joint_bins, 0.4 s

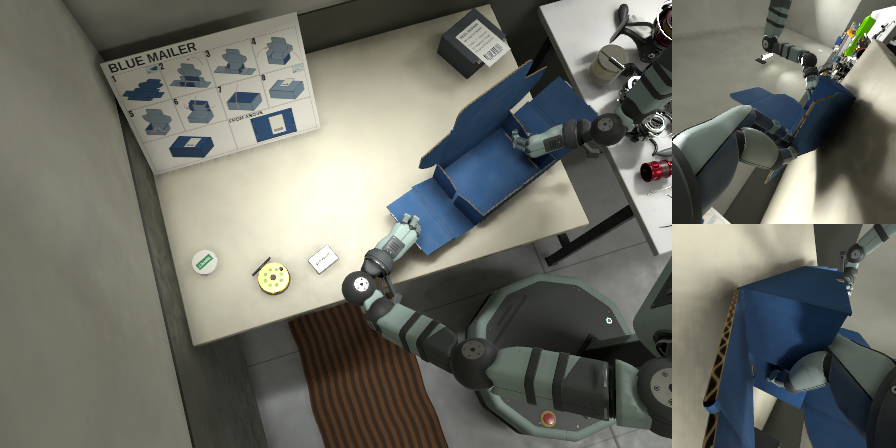R joints 105 31 0 115 -52 32 -146, 487 -212 38, 72 -19 -67, 26 97 0, 0, tips 14 28 105, 18 39 104, 3 39 102, -10 38 100. L joints 63 27 75 33 -38 -79 -98, 562 129 73, 12 -71 -69, 17 70 -69, 2, tips 13 -30 104, 18 -45 106, 3 -44 105, -11 -41 102. Torso joints 755. Base. Camera 478 509 1291, 18 -22 -96, -80 -60 -1

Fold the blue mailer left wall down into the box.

128 128 128 128 128 128 128 0 128 128 128 128 128 128 128 128 128 128 128 128 128 128 128 128 128 128 128 0 129 123 125 127 132 126 128 129 127 129 130 127 128 128 128 128
